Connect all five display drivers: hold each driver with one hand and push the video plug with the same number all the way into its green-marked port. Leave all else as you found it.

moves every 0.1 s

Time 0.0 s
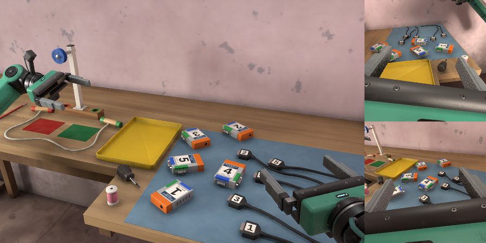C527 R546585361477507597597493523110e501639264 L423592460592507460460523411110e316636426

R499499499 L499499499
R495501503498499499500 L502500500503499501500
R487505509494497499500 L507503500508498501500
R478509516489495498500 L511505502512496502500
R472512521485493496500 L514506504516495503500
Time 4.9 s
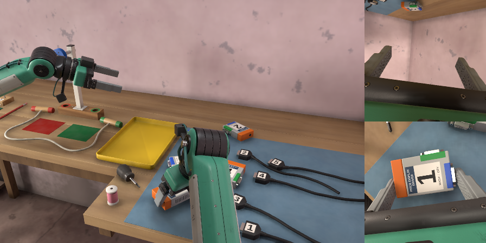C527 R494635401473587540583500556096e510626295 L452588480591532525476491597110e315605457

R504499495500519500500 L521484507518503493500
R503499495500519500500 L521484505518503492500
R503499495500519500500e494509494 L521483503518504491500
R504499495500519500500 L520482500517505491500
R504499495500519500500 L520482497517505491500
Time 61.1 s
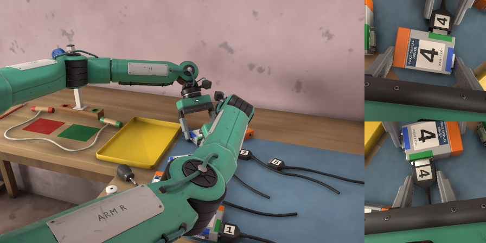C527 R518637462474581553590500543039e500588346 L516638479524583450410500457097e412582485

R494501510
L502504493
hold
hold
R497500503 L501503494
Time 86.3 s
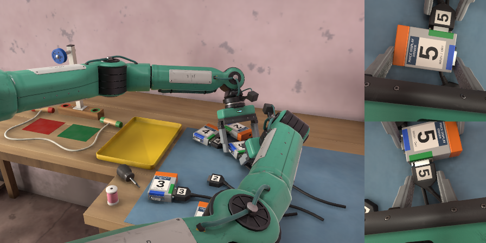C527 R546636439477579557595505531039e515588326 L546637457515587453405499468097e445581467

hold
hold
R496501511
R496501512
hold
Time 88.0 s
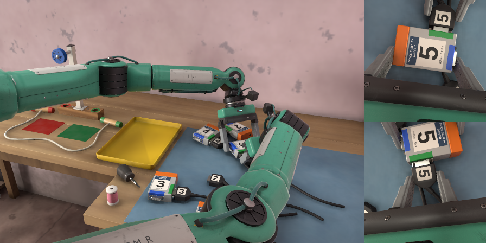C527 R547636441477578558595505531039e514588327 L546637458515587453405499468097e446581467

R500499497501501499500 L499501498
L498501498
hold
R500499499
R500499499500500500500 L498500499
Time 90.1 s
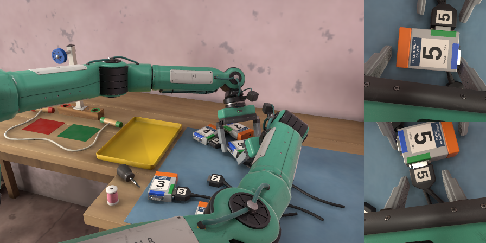C527 R546636441478579558595504531057e515588326 L546638458515587452405499470110e446581467

hold
hold
R498499498500496504500 L497496495498496504500
R497499497499492506490 L496493492497493508495
R496498498500494504500 L497494493498495506500
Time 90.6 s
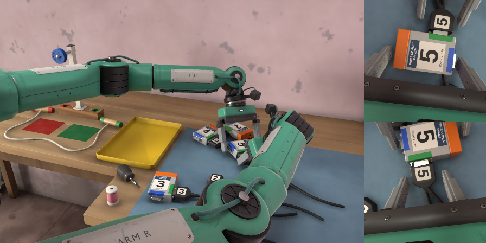C527 R546636440470578555592509537048e513587330 L545636456512586451407492464110e446581466

R497498498
hold
hold
hold
R499498498500500500481 L499499499500500500481
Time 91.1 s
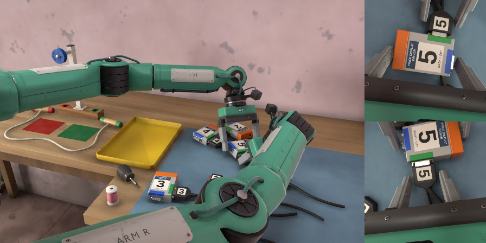C527 R546636440469577556592509538039e512587331 L545636456511586451407491463097e447580466

R499498498
hold
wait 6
L498499498
hold
hold
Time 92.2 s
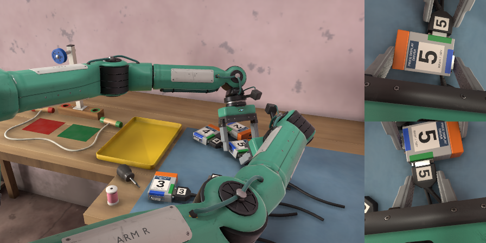C527 R546636440469577555592509538039e512587331 L545636456511586451408491463097e446580466

hold
R499498498502501497500 L499497498502500496500
R500497498503501493500 L499495498503501493500
R499496499503501494500 L499495497503501493500
R499497500502501496500 L499497497501500496500
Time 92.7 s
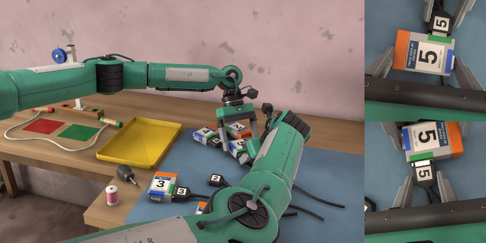C527 R546636440475578558592501538039e515588326 L545635456518587454407500463097e442580470

R498498502502501499500 L500499496
R498498503 L500499494499500499500
R497498504 L501499492
L501499491498500499500
R496498504502501501500 L500499491498500499500
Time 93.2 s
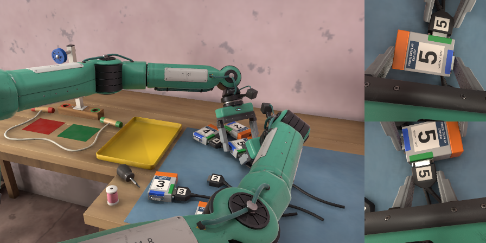C527 R546636440476578558593501538039e515588326 L545635456519586454408500462097e442580470

hold
hold
hold
R497498502502501500500 L500498493499501499500
R498498500501501500500 L500498495500502499500
R499498498 L499498497500502500500
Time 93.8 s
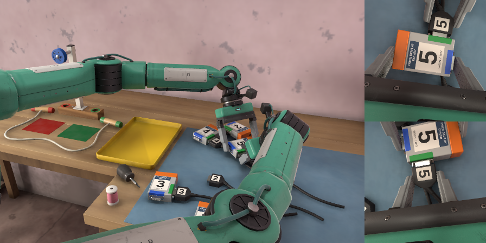C527 R546636440476578558593500538039e515588325 L545635456519587454407501462097e441580470

R500498497500501500500 L498498499500502500500
R500499497
R500499497500500500500 L498499500
R500499498
L498499499
hold
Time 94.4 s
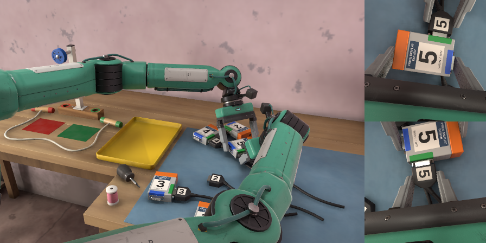C527 R546636440476578558593500538039e515588325 L545635456519586453407500463097e441580470

hold
R500498498500500500518
hold
L499498498
R498499499
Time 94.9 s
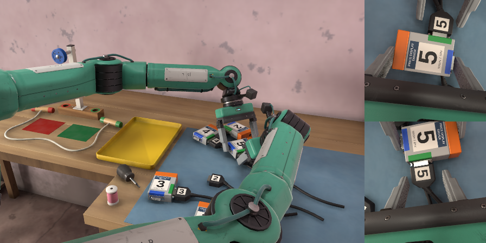C527 R546636440476578558593500538057e515588325 L545635455518587454407500464097e442580470

hold
hold
hold
R499483498
R498469497
R494468494500495500500 L499498499
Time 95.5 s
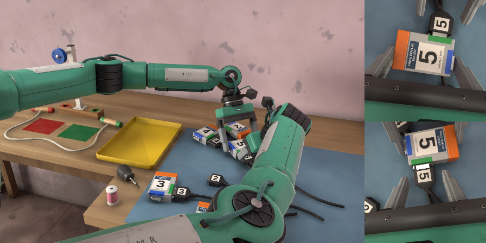C527 R546629440476578558593500538057e517585324 L545635456518587453407500464097e442580470

R489478490500490500500 L499496499
R485487486499485499500 L499488499
R482494483499482499500 L501479499500499500500
R480496482499481499500 L510477499499495499500
R480497481499480499500 L521481500497490499500
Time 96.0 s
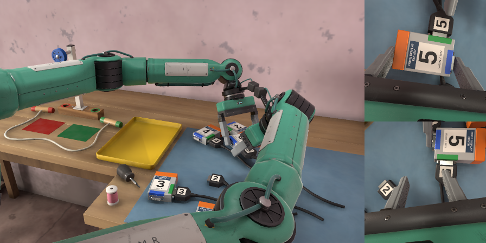C527 R538623433463579548579500561057e518582322 L547629456520586454408501461097e442578470

R480499482499480499500 L530491501496487499500
R481501482499481499500 L533499501497485498500
R480502482499481499500 L528507500498486498500
R480503482499481499500 L521512500498490498500
R481504483499482499500 L511517500499494499500
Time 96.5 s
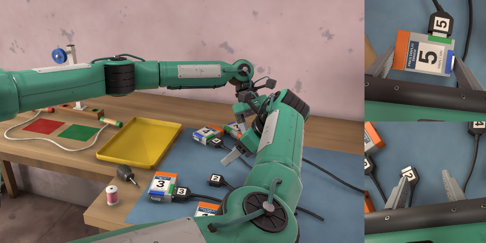C527 R528624424450581531552499585057e519583321 L562630457533583455419499441097e452579461

R484504485499484499500 L503520499
R488503488499487499500 L499515499
R490502491499490499500 L498509498
R494500494500494499500 L498504499
R497499497
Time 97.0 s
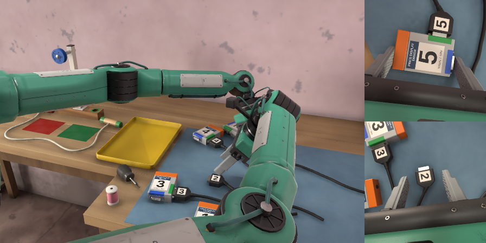C527 R522626419446582519533499594057e518584321 L563637457534583456421500439097e453583459

hold
hold
L499499499
hold
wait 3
L499500498500500500514
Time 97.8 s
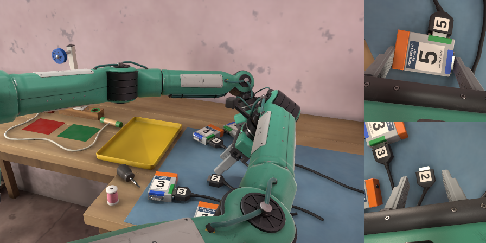C527 R522626419446582519533499595057e518584321 L563637457534583456421500439097e454583459

hold
hold
hold
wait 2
R500499499
hold
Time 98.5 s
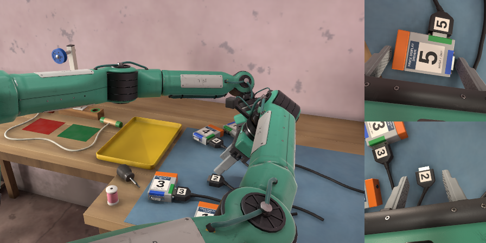C527 R522626419446582519533499595057e518584321 L563638457534583456421500439110e454583459

hold
L498485499
L497472501
L490470514
L483478527501501501467
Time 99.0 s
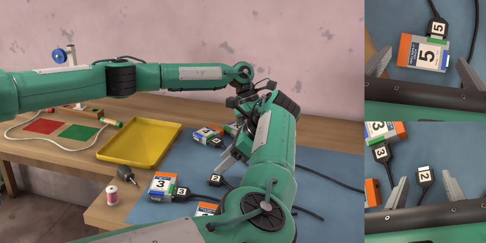C527 R522626419446582519533499595057e518584321 L562629459534583456421500439110e452579462

L477487540502501501500
L475496543502501502500
L477503539502501502500
L483504527502501501500
L490503514
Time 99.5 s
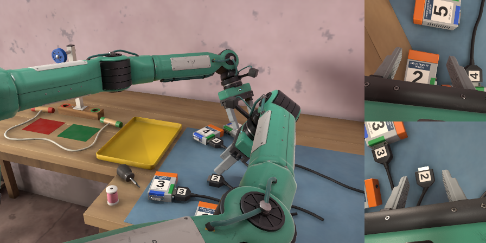C527 R522626420446582519533499595057e518584321 L551628480531585458419500441077e448577465

hold
hold
hold
L499504498501501500500
L498510497501502500500
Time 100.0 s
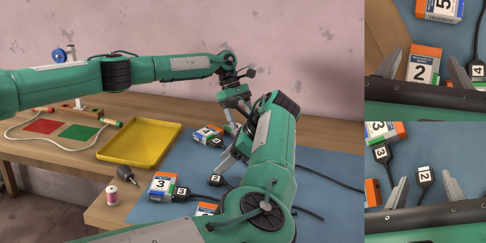C527 R522626420446582519533499595057e518584321 L551630481530586458419500442077e448577465

L498516497
L499518498
L499515498
L498509497
L498503498
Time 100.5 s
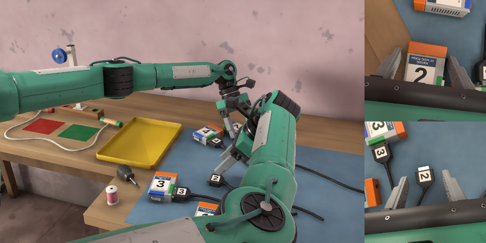C527 R522626419446582519533499595057e518584321 L551638481530586458418500442077e450581463

hold
hold
L498498498500500500490
L498499498
hold
hold
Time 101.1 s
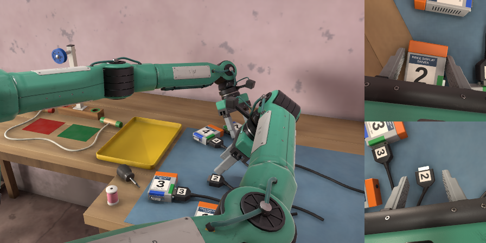C527 R522626419446582519533499595057e518584321 L551638481530586458418500442067e450581463

L498498497501500500481
hold
L498499498
hold
hold
